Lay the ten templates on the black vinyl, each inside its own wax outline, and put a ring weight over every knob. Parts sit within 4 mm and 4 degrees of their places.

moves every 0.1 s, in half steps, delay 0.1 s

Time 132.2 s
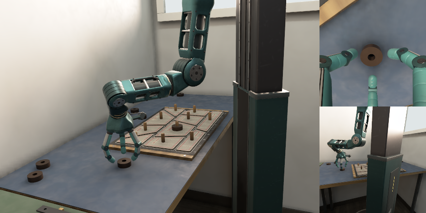C516 R462607484500600500511500401064t500460653i535520653m465520653e523540496

hold
R501510502t500506500i496497500m504497500
R500522504
R500528504t500506500i496497500m505497500
R501526502t500506500i496497500m505497500
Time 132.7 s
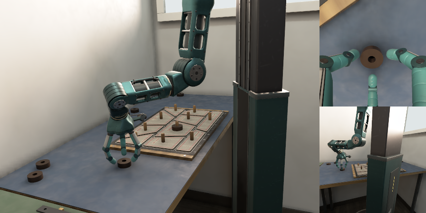C516 R463609485500600500511500401057t500464653i532518653m468519653e523540496

R500516500t500506500i496497500m504497500
R500506500t500506500i496497500m505497500
Rt500500499i496497500m504497500
Ri496497500m501500500
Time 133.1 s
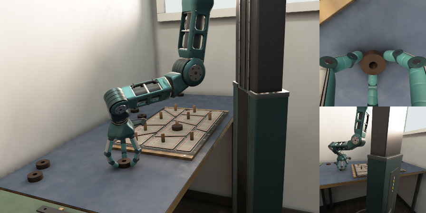C516 R463612485500600500511500401045t500471653i527516653m473516653e522540496

Rt500503499i499499499m502499499
Rt500514496i486492494m515492494
Rt500524491i474485486m527484486
Rt500528486i466480478m535480478
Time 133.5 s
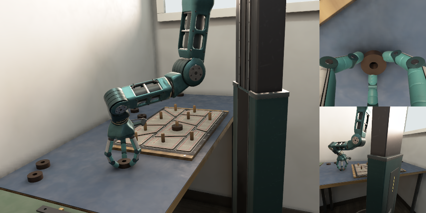C516 R463613485500600500511500401041t500473652i525514652m474515652e522540496

R500498500
R500492500i467481479
R499480503
R501466509500502500500t500526487i467482479
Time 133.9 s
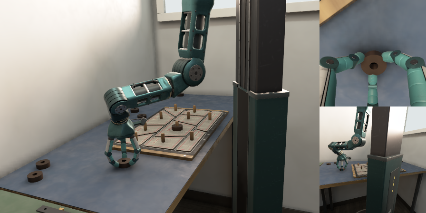C516 R463612485500600500511500401039t500474652i524514652m474515652e522540496

R508442524500506500500
R514424541500508500500
R525424562499512498500
R534436580499514498500
